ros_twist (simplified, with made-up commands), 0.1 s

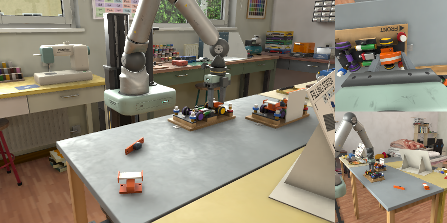R 439 169 64, 0 0 -100, -1 100 0, 56. Camera 1189 -623 373, -77 56 -31, 58 81 0

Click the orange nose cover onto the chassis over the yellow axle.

twist: {linear: {x: 0.000, y: -0.004, z: 0.010}, angular: {x: 0.02, y: -0.01, z: -0.01}}
gripper: {position: 0.046}
